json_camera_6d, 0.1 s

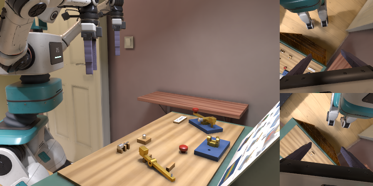R -188 -94 829, 0 98 22, -10 -22 97, 128. L -119 -214 1127, 0 98 22, -10 -22 97, 128. Base. Camera 359, 0 -98 -22
{"right": {"position": [-0.188, -0.094, 0.829], "rotation": [-0.995, 0.022, -0.095, -0.098, -0.217, 0.971], "gripper": 0.128}, "left": {"position": [-0.119, -0.214, 1.127], "rotation": [-0.995, 0.022, -0.095, -0.098, -0.216, 0.971], "gripper": 0.128}, "base": [0.000, 0.000, 0.000]}

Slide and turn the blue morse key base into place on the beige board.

{"right": {"position": [-0.187, -0.094, 0.829], "rotation": [-0.995, 0.020, -0.096, -0.098, -0.217, 0.971], "gripper": 0.128}, "left": {"position": [-0.118, -0.214, 1.127], "rotation": [-0.995, 0.020, -0.095, -0.098, -0.217, 0.971], "gripper": 0.128}, "base": [0.052, -0.002, -0.057]}
